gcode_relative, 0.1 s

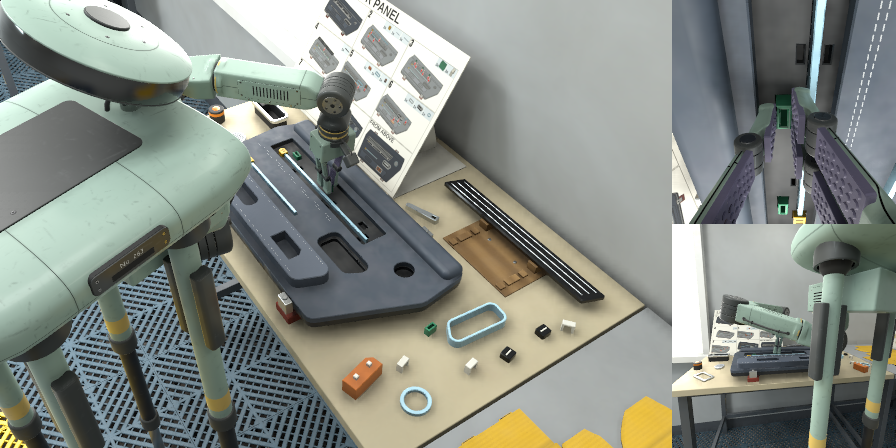R 616 9 889, 4 12 -99, -95 32 0, 11. Base. Camera -319 -746 1903, 57 45 -69, 62 -79 0

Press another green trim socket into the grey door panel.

G91 G1 X0.0 Y0.0 Z-0.7 A0.0 B0.0 C0.0 S0.0
